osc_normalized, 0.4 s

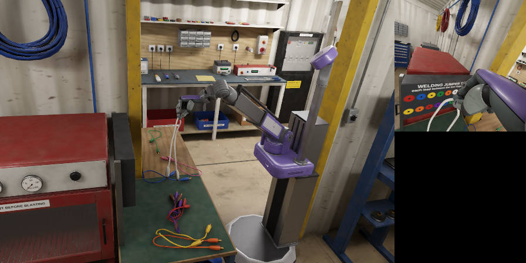R 792 277 601, 46 13 -88, 71 -65 27, 0, tips 15 39 124, 23 47 119, 7 50 124, -8 29 64, -17 31 57. Base. Camera 1098 1494 1157, -28 -85 -45, -96 28 8

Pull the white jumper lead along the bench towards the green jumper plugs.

[0.000, 0.000, 0.000, 0.000, 0.000, 0.000, 1.00, 0.000, 0.000, 0.000, 0.000, 0.000, 0.000, 0.000, 0.000, 0.000, 0.000, 0.000, 0.000, 0.000, 0.000, 0.000, 0.000, 0.000, 0.000]
